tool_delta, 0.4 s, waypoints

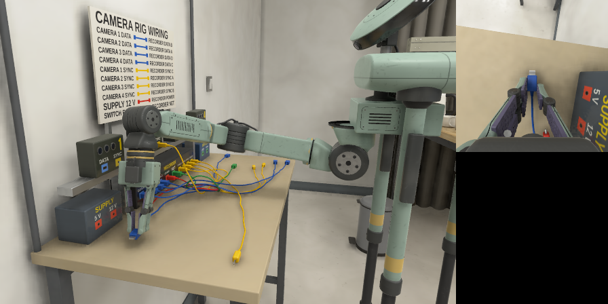R -211 340 693, -3 96 -27, -99 0 12, 17. Base. Camera 381, 0 23 97, 100 0 0

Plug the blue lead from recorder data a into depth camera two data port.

R479492402485500552483
